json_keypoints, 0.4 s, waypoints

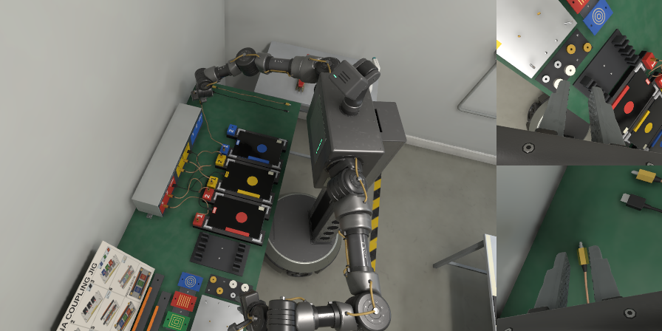R 645 -523 61, 18 -53 -83, -94 -33 0, 22. L 409 587 284, 35 -33 -88, 23 -88 42, 22. Base. Camera 440 757 1475, -4 -51 -86, -100 0 5
{"right": {"points": [622.6, -459.7, 160.2, 664.5, -515.9, 60.6, 624.6, -529.9, 60.6]}, "left": {"points": [366.4, 626.1, 389.4, 413.9, 568.4, 293.1, 404.0, 605.5, 275.3]}, "base": [0.0, 0.0, 0.000]}

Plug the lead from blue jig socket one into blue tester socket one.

{"right": {"points": [624.7, -460.4, 114.7, 666.1, -518.6, 16.0, 625.9, -531.5, 15.7]}, "left": {"points": [366.0, 626.3, 389.3, 413.5, 568.5, 293.1, 403.7, 605.5, 275.3]}, "base": [0.1, 0.0, 0.000]}
